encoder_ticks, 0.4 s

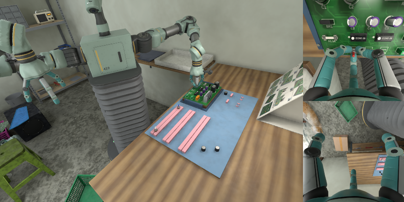R joints 110 58 -75 122 -119 143 103, 354 -281 318, 0 0 -100, 0 100 0, 142, tips 0 -82 147, 71 41 147, -71 41 147. L joints 71 111 -93 132 -126 82 -28, 200 510 57, 2 5 -100, 89 -46 0, 10, tips 0 14 146, 12 -6 146, -11 -6 146. Torso joints 337. Base. Camera 996 19 624, -79 16 -59, 28 95 -12
3305,2713,1194,3435,696,3680,3225,142,0,-82,147,71,41,147,-71,41,147,2852,3314,990,3548,615,2986,1733,10,0,14,146,12,-6,146,-11,-6,146,337,0,0,2048

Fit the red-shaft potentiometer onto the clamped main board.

3305,2713,1194,3434,696,3680,3225,142,0,-82,147,71,41,147,-71,41,147,2851,3309,977,3545,610,2972,1742,0,0,0,139,-5,6,135,3,3,137,337,0,0,2048
